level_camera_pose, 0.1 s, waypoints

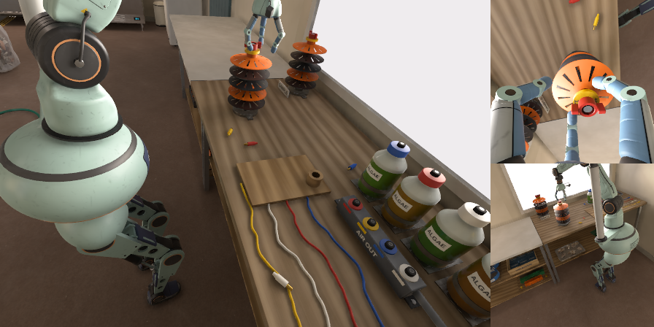R 82 248 875, 1 100 0, -87 1 49, 72, tips 0 -43 147, 37 22 146, -40 23 147. Base. Camera 1324, 7 67 74, 99 -10 0
R521562469501600500413501549072t500500500i500500500m500500500 B500500500

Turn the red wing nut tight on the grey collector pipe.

R521562463501600500407501538071t500500499m502497499 B500500501
